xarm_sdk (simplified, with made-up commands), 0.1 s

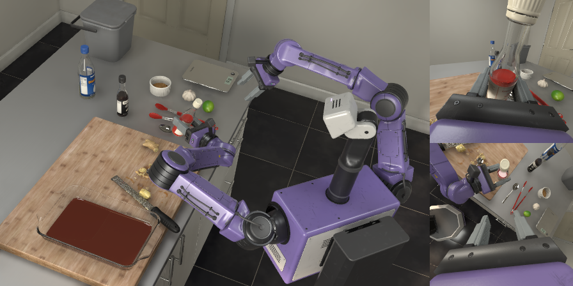R 529 52 346, 33 38 -86, 93 3 37, 52. L 623 229 185, 95 31 4, 31 -94 -15, 49. Camera -652 851 1403, 63 -38 -68, -42 -90 11
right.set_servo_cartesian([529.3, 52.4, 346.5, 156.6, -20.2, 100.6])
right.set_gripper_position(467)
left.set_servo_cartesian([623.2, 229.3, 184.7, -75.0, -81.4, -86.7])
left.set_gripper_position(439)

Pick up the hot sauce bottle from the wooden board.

right.set_servo_cartesian([535.3, 61.3, 338.5, 156.1, -15.9, 98.7])
left.set_servo_cartesian([618.8, 156.4, 185.0, -66.4, -78.2, -102.2])
left.set_gripper_position(344)
